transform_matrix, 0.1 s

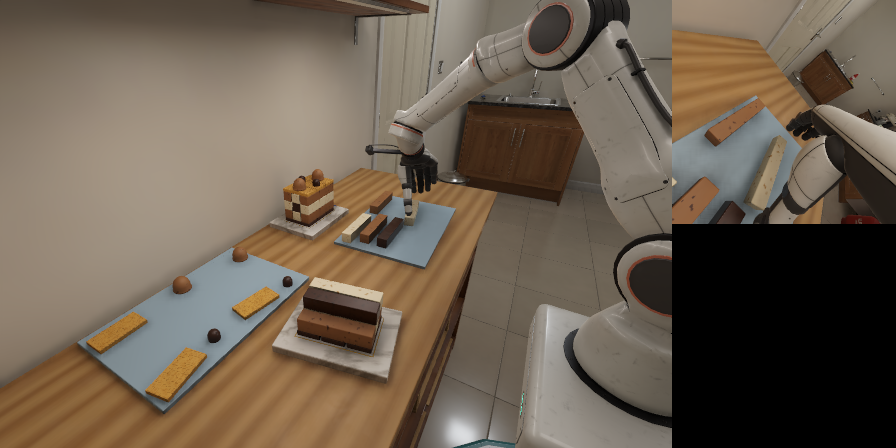R 563 -467 71, -16 -4 -99, 21 -98 0, 136, tips 22 -23 171, 29 157 172, 6 157 173, -18 158 168, -40 154 141. Base. Camera 261 506 509, 46 -75 -47, -85 -52 -1
matrix: 0.964 0.212 -0.158 0.563 0.208 -0.977 -0.039 -0.467 -0.163 0.004 -0.987 0.071; gripper: 0.136; thumb: 0.022 -0.023 0.171; index: 0.029 0.157 0.172; middle: 0.006 0.157 0.173; ring: -0.018 0.158 0.168; little: -0.040 0.154 0.141
base: 0.000 0.000 0.000

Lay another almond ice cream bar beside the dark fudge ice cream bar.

matrix: 0.964 0.212 -0.158 0.563 0.208 -0.977 -0.039 -0.467 -0.163 0.005 -0.987 0.065; index: 0.029 0.158 0.172; middle: 0.006 0.158 0.173; ring: -0.018 0.158 0.169; little: -0.040 0.155 0.140
